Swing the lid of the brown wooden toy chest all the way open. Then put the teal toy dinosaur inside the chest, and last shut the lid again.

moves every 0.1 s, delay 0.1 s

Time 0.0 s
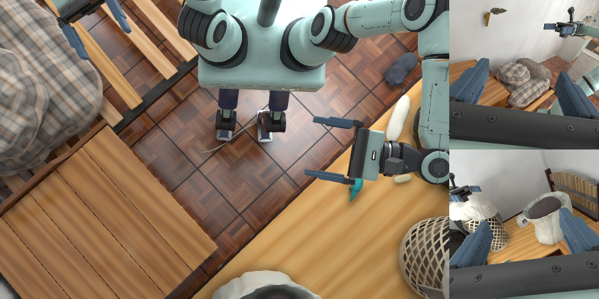C580 R447706341549512413414524455094e489692418 L548706289402510519517484597094e607690352

hold
R500501500 L500501500
R500505501e500504501 L500505501e500505501
R500510501e499508502 L500510501e500511501
R500516501e499514503 L500517501e500519501
R500520502e498520504 L500521502e499527501
R500525501500500500500e498525505 L500526501e499532501
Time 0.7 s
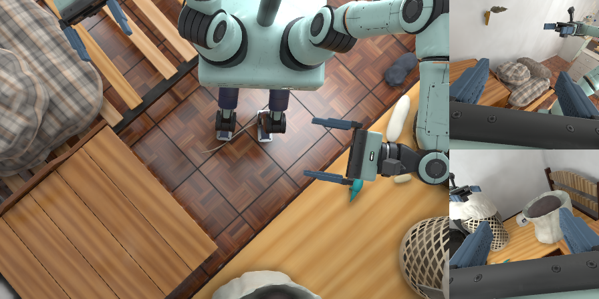C580 R447710341549512413414524455094e489693418 L548710289402510519517484597094e607692352

R500530500e498528505 L500530500e499535501
R500534499e497529505 L500534499e499536500
R500534499e498529504 L500534499e500535500
R500532499e498529504 L500532499e500534500
R500530499e499528503 L500529499e500533500
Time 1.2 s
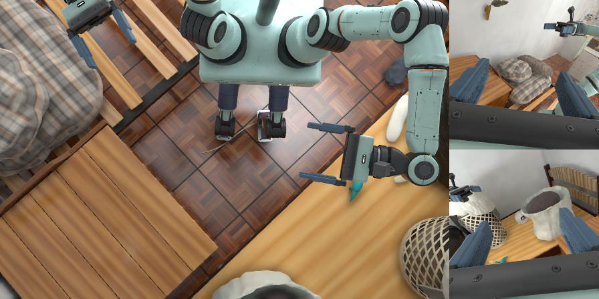C580 R447722341549512414414524455094e488704420 L548722289402510519517484597094e607705352

R500529500e499528503 L500528499e499532500
R500529500e499528502 L500529500e499531500
R500530499e499528502 L500529500e499531500
R500531499e499528501 L500531499e500531500
R500530499e499528501 L500530499e500530499
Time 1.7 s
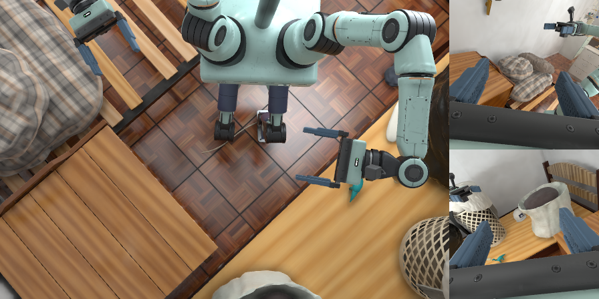C580 R447733341549512413414524455094e487714421 L548733289402510519517484597094e606717352

R500531499e499528501 L500531499e500530499
R500530499e499528500 L500530499e500530499
R500531500e500529500 L500531499e500530499
R500530500e500529499 L500530499e501530499
R500531500e500529499 L500531500e501530499
